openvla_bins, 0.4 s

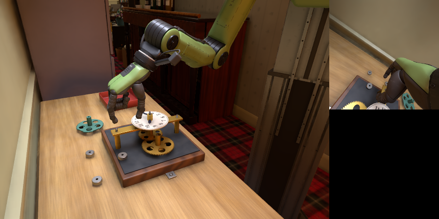R -98 18 579, -1 89 45, -91 17 -37, 30, tips 15 16 125, 15 79 125, 7 43 74, -10 40 66. Base. Camera 430, 1 -90 -44

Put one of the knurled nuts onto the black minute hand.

118 172 132 127 120 121 61 128 133 128 128 121 128 128 128 128 128 128 128 128 128 128
